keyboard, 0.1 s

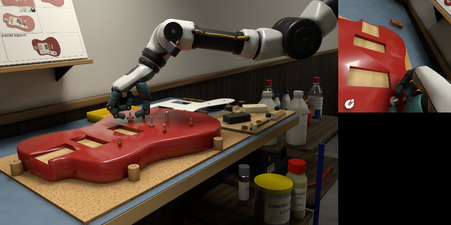R -103 201 762, -1 100 -5, -95 -3 -31, 12, tips 17 28 106, 18 66 107, 6 44 72, -10 39 63, -21 39 57. Base. Camera 258, -1 24 97, 100 4 0

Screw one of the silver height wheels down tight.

> f1 s1 i1 little 0 0 1
